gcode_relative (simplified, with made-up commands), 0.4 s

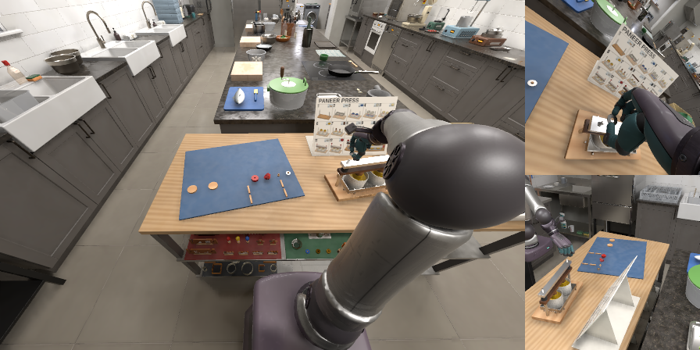R 531 -197 1058, 0 0 -100, 99 -12 0, 7, tips 18 31 107, 18 62 108, 6 44 67, -10 42 60, -21 40 54. Base. Head 0 48. Camera 20 153 1511, 67 0 -74, 0 -100 0

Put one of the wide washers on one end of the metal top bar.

G91 G1 X-0.8 Y1.3 Z-8.2 A0.0 B0.0 C0.0 S0.0
